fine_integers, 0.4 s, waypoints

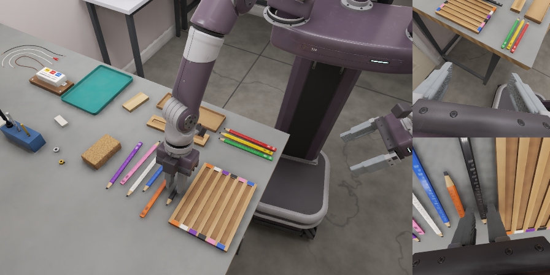R 535 -364 830, 24 -3 -97, 15 99 0, 22. L 388 39 946, 20 -70 -68, -98 -20 -8, 94. Camera 899 -180 1522, -61 -17 -78, -29 96 1
53476,-36433,83030,2204,28880,-226,2242,38834,3946,94567,19373,-16337,9183,9400

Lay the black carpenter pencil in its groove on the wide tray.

53526,-36375,81709,2203,28776,-231,2242,38701,3952,94616,19359,-16338,9206,9400
